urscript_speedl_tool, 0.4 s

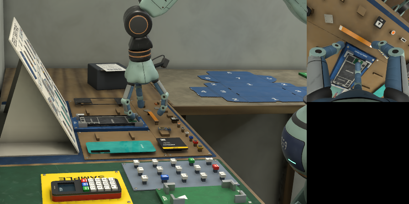R -4 398 1373, 12 99 12, 23 9 -97, 74, tips 0 -45 146, 39 23 147, -38 22 146. Base. Camera 435, 1 26 96, 100 -6 0

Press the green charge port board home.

speedl(in_tool([-0.005, 0.003, 0.040, 0.00, 0.00, 0.00]), a=5)
rq_move(120)
set_thumb([0.000, 0.000, 0.000])
set_index([0.000, 0.000, 0.000])
set_middle([-0.005, 0.002, 0.003])
set_base([0.000, 0.000, 0.000])
